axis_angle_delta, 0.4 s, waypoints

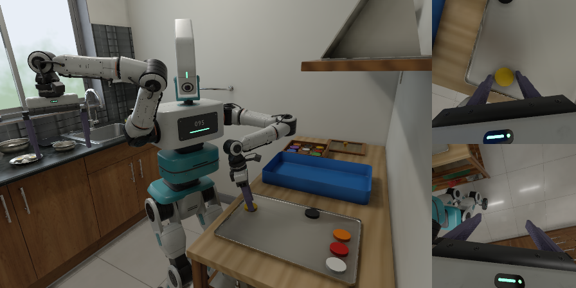R 139 -507 359, 0 0 -100, 0 -100 0, 128. L 371 88 30, 19 20 -96, 73 -68 0, 67. Base. Camera 1034 -586 614, -76 57 -32, 61 79 -3

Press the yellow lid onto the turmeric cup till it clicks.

right position: 0.0 0.0 0.0
left position: 0.0 0.0 -0.9; rotation: -0.34 -0.94 -0.02 0.4; gripper: 4.7
base: 0.0 0.0 0.0
